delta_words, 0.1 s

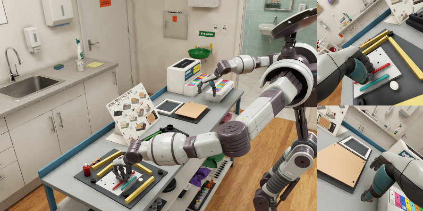R 351 892 2016, 0 100 0, -85 0 53, 100, tips 22 -2 153, 30 119 155, 6 119 154. L -207 981 1150, -1 100 -1, 82 0 -58, 4, tips 21 -45 153, 34 -69 155, 9 -70 154. Base. Camera 1023, -1 44 90, 100 3 0

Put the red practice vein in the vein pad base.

R right 0 close 1t500500500m500499500 L down 1 close 4t502487496i498508498m500506498
